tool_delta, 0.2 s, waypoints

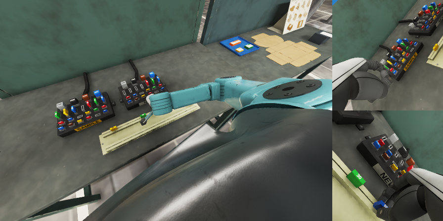R -53 487 322, 14 98 11, -48 -3 88, 6, tips 15 36 124, 24 57 125, 6 57 125. L -428 290 -7, 0 100 0, 21 0 -98, 0, tips 33 -78 95, 29 -110 121, 6 -40 64. Base. Camera 528, 0 84 54, 100 0 0

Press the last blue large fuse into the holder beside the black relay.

R499500496500500499494t502519493i499493497m499491496 L500500500500500501500t500500500i500501500m500500500 B500500500
